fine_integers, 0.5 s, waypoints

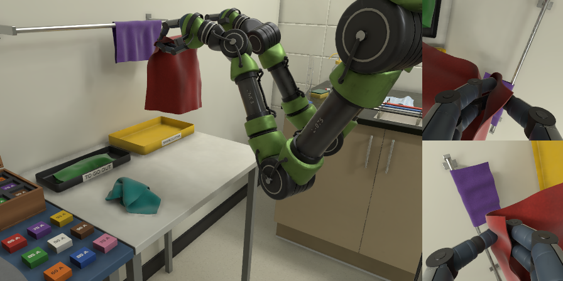R 683 -101 446, 95 0 -31, -30 23 -92, 0, tips 0 -2 140, 12 6 144, -12 6 144. L 683 83 436, 95 0 -31, 30 22 93, 0, tips 0 5 145, 12 -3 147, -12 -3 147. Base. Camera -18 869 549, 52 -77 -37, -83 -56 2
68343,-10064,44599,-12373,15640,-8973,0,0,-154,13973,1151,617,14361,-1152,639,14398,68315,8311,43590,12445,15539,9021,0,0,525,14546,1151,-348,14664,-1151,-252,14676,0,0,0

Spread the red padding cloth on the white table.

68250,-9547,44698,-12389,15631,-9015,0,0,1447,12968,1151,-898,13564,-1152,-1065,13544,68256,8966,43574,12413,15556,8983,0,0,-2567,12440,1151,2016,13291,-1152,2181,13227,-21,155,1
